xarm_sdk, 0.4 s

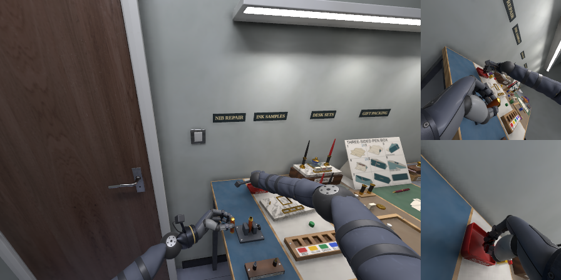R 780 -419 37, 18 -43 -88, 94 -20 29, 2, tips 16 36 124, 24 53 126, 7 54 126, -10 43 56, -22 41 51. L 519 -162 106, -29 -96 -5, -96 29 0, 12, tips 15 -32 124, 21 -58 125, 4 -59 125, -13 -57 121, -27 -55 109. Base. Camera 142 -17 593, 92 -17 -36, -18 -98 0
right.set_servo_cartesian([780.1, -419.3, 36.9, 161.8, 21.3, 71.1])
right.set_gripper_position(21)
right.move_thumb(15.5, 36.0, 124.1)
right.move_index(24.0, 53.1, 126.0)
right.move_middle(6.9, 53.6, 125.5)
right.move_ring(-10.2, 43.0, 56.2)
right.move_little(-21.7, 41.4, 51.2)
left.set_servo_cartesian([519.0, -162.5, 105.8, -178.5, -87.2, -108.2])
left.set_gripper_position(104)
left.move_thumb(14.9, -31.7, 124.1)
left.move_index(20.8, -58.2, 125.1)
left.move_middle(4.1, -58.8, 125.1)
left.move_ring(-13.1, -56.6, 121.1)
left.move_little(-27.1, -55.3, 109.5)
base.move(0.0, 0.0, 0.0)

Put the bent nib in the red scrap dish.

right.set_servo_cartesian([780.2, -419.2, 36.9, 161.8, 21.3, 71.1])
right.set_gripper_position(18)
right.move_thumb(15.5, 34.8, 124.1)
right.move_index(24.0, 53.6, 126.0)
right.move_middle(6.8, 54.1, 125.5)
right.move_ring(-10.6, 42.6, 55.8)
right.move_little(-21.3, 41.3, 51.1)
left.set_servo_cartesian([519.2, -162.6, 105.7, -178.7, -87.2, -108.0])
left.set_gripper_position(0)
left.move_thumb(15.5, -42.9, 121.0)
left.move_index(20.0, -50.2, 122.6)
left.move_middle(4.3, -56.1, 123.9)
left.move_ring(-12.9, -55.3, 120.6)
left.move_little(-27.0, -55.3, 109.5)
